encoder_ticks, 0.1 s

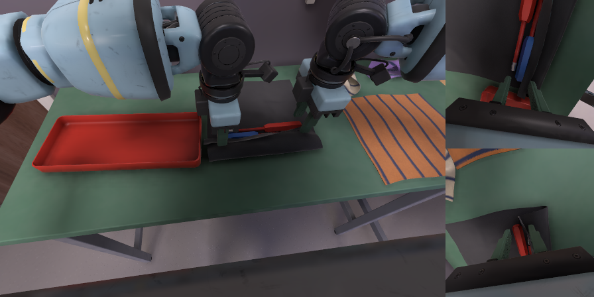R joints 141 48 -108 112 -84 80 -28, 497 -227 39, 6 -1 -100, -100 0 -6, 36. L joints 128 7 -92 92 91 -89 -4, 484 -37 40, 6 1 -100, -100 -1 -6, 37. Torso joints 312. Base. Head -7 56. Camera 214 -9 380, 55 -7 -83, -12 -99 0
3648,2593,821,3326,1088,2959,1732,36,3505,2129,1004,3093,3085,1036,1997,37,312,0,0,2048,1969,2686

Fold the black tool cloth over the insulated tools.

3650,2597,822,3332,1061,2945,1740,36,3505,2127,1005,3072,3081,1035,1979,37,310,0,0,2048,1969,2686
